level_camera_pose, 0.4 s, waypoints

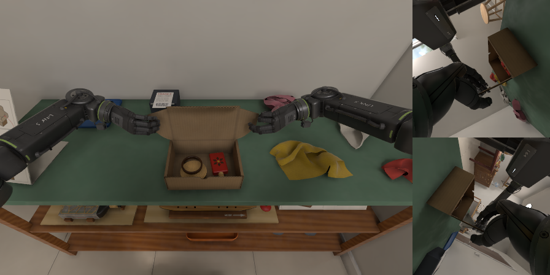R 152 388 442, -82 34 46, -49 0 -87, 32, tips 13 17 104, 20 61 105, 5 61 105, -8 34 55, -18 33 50. L -164 388 437, 81 34 48, -52 0 86, 33, tips 13 -16 104, 17 -61 105, 3 -61 106, -11 -62 102, -23 -63 92. Base. Head 0 46. Camera 547, 0 72 70, 100 0 0
R538597361418534546451500413032t500500500i500500500m500500500r500500500l500500500 L459597359581534548448500586033t500500500i500500500m500500500r500500500l500500500 B500500500 E500500

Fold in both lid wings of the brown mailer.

R538597360418534546451500413019t500506500i500493500m500492500r500499500 L459597359581534548448500586018t500494500i500508500m500510500r500508500l500508500
